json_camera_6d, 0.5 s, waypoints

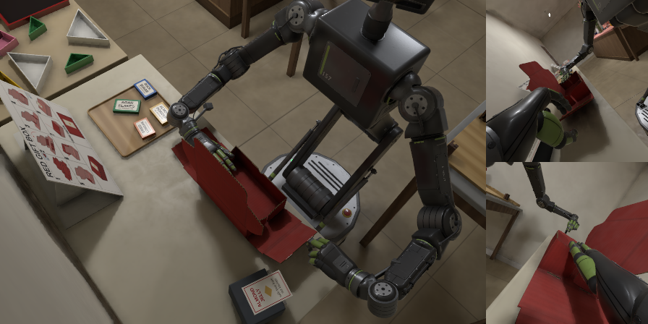R -76 19 1351, 38 77 51, 50 29 -82, 28, tips 49 106 75, 26 143 97, 4 153 102, -18 145 97, -39 124 84. L 207 255 1118, -34 17 92, 56 83 5, 36, tips 15 -21 124, 23 -72 125, 7 -72 125, -10 -40 66, -21 -39 60. Base. Camera 1171, 5 -52 -85
{"right": {"position": [-0.076, 0.019, 1.351], "rotation": [0.780, -0.561, 0.277, 0.500, 0.292, -0.816], "gripper": 0.028, "thumb": [0.049, 0.106, 0.075], "index": [0.026, 0.143, 0.097], "middle": [0.004, 0.153, 0.102], "ring": [-0.018, 0.145, 0.097], "little": [-0.039, 0.124, 0.084]}, "left": {"position": [0.207, 0.255, 1.118], "rotation": [0.753, -0.536, 0.382, 0.561, 0.826, 0.053], "gripper": 0.036, "thumb": [0.015, -0.021, 0.124], "index": [0.023, -0.072, 0.125], "middle": [0.007, -0.072, 0.125], "ring": [-0.010, -0.040, 0.066], "little": [-0.021, -0.039, 0.060]}, "base": [0.000, 0.000, 0.000]}

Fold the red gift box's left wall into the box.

{"right": {"position": [-0.076, 0.026, 1.368], "rotation": [0.782, -0.587, 0.208, 0.470, 0.336, -0.816], "gripper": 0.029, "thumb": [0.051, 0.104, 0.077], "index": [0.026, 0.144, 0.097], "middle": [0.004, 0.153, 0.102], "ring": [-0.018, 0.144, 0.098], "little": [-0.044, 0.117, 0.091]}, "left": {"position": [0.200, 0.272, 1.154], "rotation": [0.756, -0.536, 0.376, 0.554, 0.830, 0.070], "gripper": 0.035, "thumb": [0.015, -0.022, 0.125], "index": [0.023, -0.072, 0.125], "middle": [0.007, -0.072, 0.125], "ring": [-0.010, -0.040, 0.066], "little": [-0.021, -0.039, 0.060]}, "base": [0.000, 0.000, 0.000]}
